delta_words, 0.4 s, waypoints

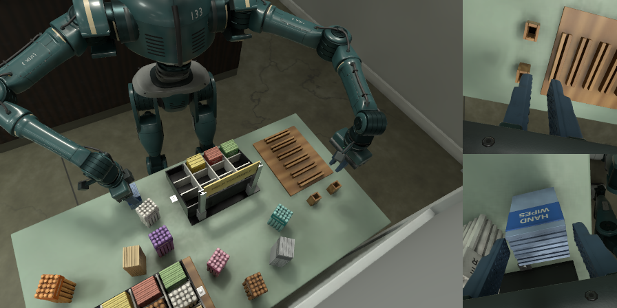R -239 881 404, 21 97 12, -49 0 87, 68. L 411 736 461, 0 100 0, -51 0 86, 18. Base. Camera 957, 9 83 54, 99 -10 0

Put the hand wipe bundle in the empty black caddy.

R up 1 tipaway 0 close 20 L tipaway 0 B500500500
